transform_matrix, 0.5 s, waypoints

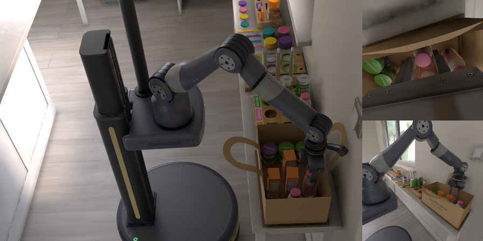R 532 -306 111, -1 0 -100, 0 -100 0, 46. Base. Camera 257 -1338 1468, -9 69 -72, 99 2 -11
matrix: 1.000 -0.004 -0.008 0.532 -0.004 -1.000 0.003 -0.306 -0.008 -0.003 -1.000 0.111; gripper: 0.046
base: 0.000 0.000 0.000

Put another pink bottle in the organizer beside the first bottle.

matrix: 1.000 0.002 -0.002 0.533 0.002 -1.000 0.000 -0.306 -0.002 0.000 -1.000 0.111; gripper: 0.028
